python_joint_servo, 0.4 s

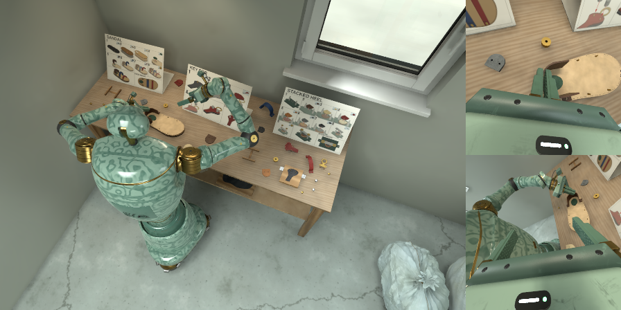R joints 77 56 -30 116 -83 97 -28, 411 -159 404, -2 85 -53, 88 -23 -41, 110. L joints 64 53 -71 110 68 -51 -152, 561 162 80, 52 -47 -71, -69 -72 -2, 4. Torso joints 265. Base. Camera -526 -512 1589, 48 6 -88, 11 -99 -1
right.servo_j([1.342, 0.984, -0.528, 2.018, -1.441, 1.684, -0.487])
right.gripper.move(0.110)
left.servo_j([1.118, 0.926, -1.234, 1.911, 1.195, -0.885, -2.660])
left.gripper.move(0.004)
torso.move(0.265)
base.move(0.000, 0.000, 0.000)

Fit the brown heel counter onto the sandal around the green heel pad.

left.servo_j([1.099, 0.921, -1.238, 1.896, 1.173, -0.861, -2.671])
left.gripper.move(0.000)
